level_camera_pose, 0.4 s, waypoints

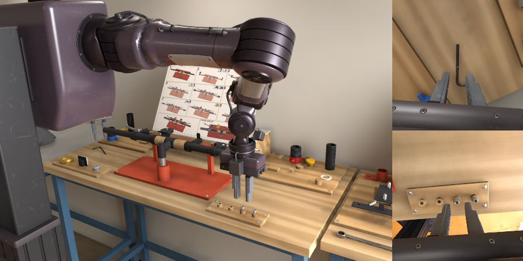R 100 489 886, 0 100 0, 83 0 -56, 23. L -423 492 1442, 3 100 -8, -93 0 -37, 27. Base. Camera 545, -2 32 95, 100 5 0
R525622471500600500583500444023 L394623611503600492407500463027 B500500500

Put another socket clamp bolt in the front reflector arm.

R525629472500600500583500444023
